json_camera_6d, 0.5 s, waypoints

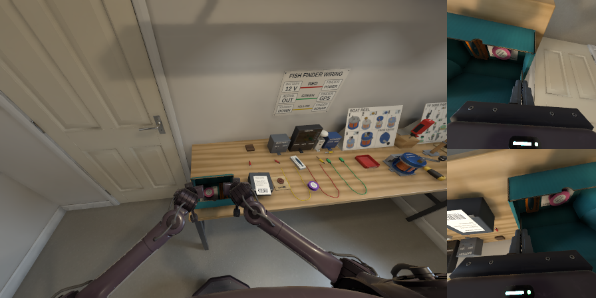R 48 177 737, -7 7 99, -100 1 -7, 2. L -147 194 720, -9 8 99, -98 16 -10, 2. Base. Camera 784, 0 -71 -70
{"right": {"position": [0.048, 0.177, 0.737], "rotation": [0.019, 0.997, -0.072, -0.997, 0.014, -0.074], "gripper": 0.002}, "left": {"position": [-0.147, 0.194, 0.720], "rotation": [0.168, 0.984, -0.065, -0.982, 0.161, -0.099], "gripper": 0.002}, "base": [0.000, 0.000, 0.000]}

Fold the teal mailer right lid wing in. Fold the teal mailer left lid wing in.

{"right": {"position": [0.049, 0.210, 0.752], "rotation": [-0.001, 0.978, 0.210, -0.995, 0.020, -0.097], "gripper": 0.016}, "left": {"position": [-0.145, 0.226, 0.735], "rotation": [0.133, 0.967, 0.216, -0.985, 0.152, -0.078], "gripper": 0.016}, "base": [0.000, 0.000, 0.000]}
